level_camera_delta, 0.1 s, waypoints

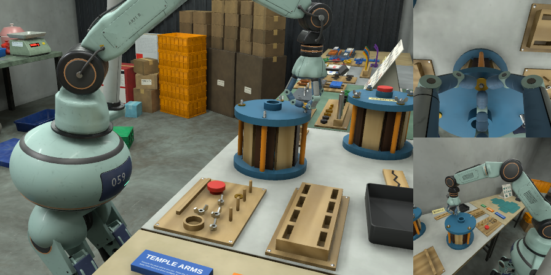R 286 322 1165, -1 100 0, -76 -1 -65, 17, tips 0 -18 132, 14 8 132, -14 8 132. Base. Camera 516, 0 33 94, 100 0 0

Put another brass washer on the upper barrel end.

R500512500500501499485t500504498i494496496m505495496 B500500500
